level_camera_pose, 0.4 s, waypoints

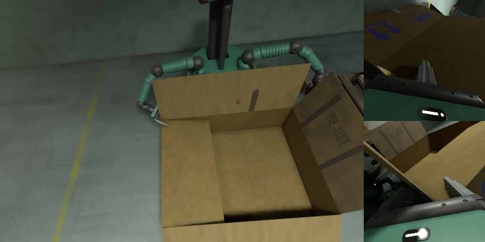R -221 1351 902, 87 33 -37, -46 23 -86, 109. L 833 1241 921, -47 28 -83, 6 -94 -35, 0. Base. Camera 1671, -7 84 54, 100 9 0
R445838476587533463454523414109 L708810480453528417506406465000 B500500500

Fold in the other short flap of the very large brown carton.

R445838476587534464454525414110 L692815475434529430512413452000
